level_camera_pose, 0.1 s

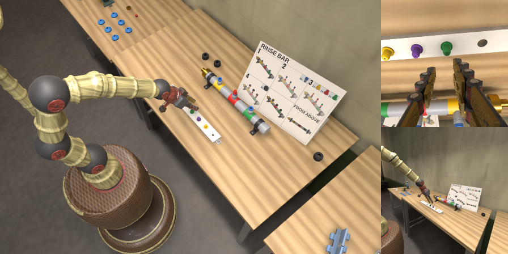R -73 1134 749, 41 87 28, -56 0 83, 29. Base. Camera 1208, -6 87 49, 100 7 0
R482783437541587528444500583029 B500500500

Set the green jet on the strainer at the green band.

R478787437540587528443500582029
